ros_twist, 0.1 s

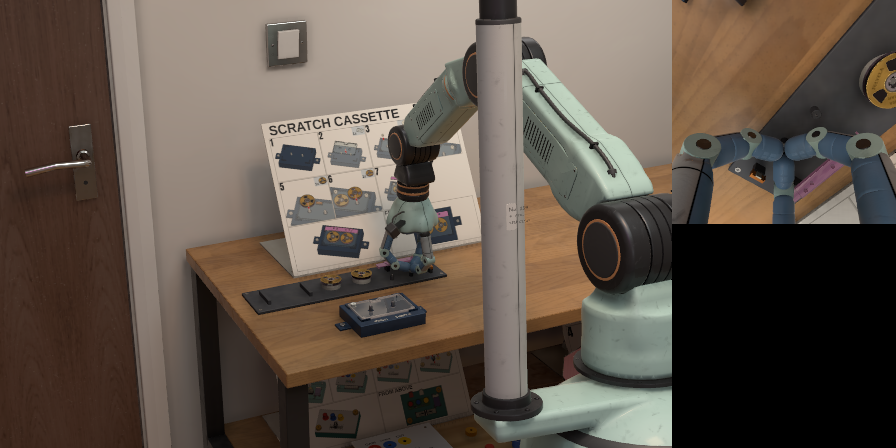R 604 89 17, 2 0 -100, 96 29 2, 4, tips 0 -10 132, 9 5 133, -9 5 133. Camera -1219 729 879, 90 -24 -37, -27 -96 -2

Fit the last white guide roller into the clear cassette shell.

twist: {linear: {x: -0.020, y: 0.010, z: 0.050}, angular: {x: 0.00, y: 0.00, z: 0.00}}
gripper: {position: 0.001}
thumb: {thumb_x: 0.000, thumb_y: 0.000, thumb_z: 0.000}
index: {index_x: 0.000, index_y: 0.000, index_z: 0.000}
middle: {middle_x: 0.000, middle_y: 0.000, middle_z: 0.000}
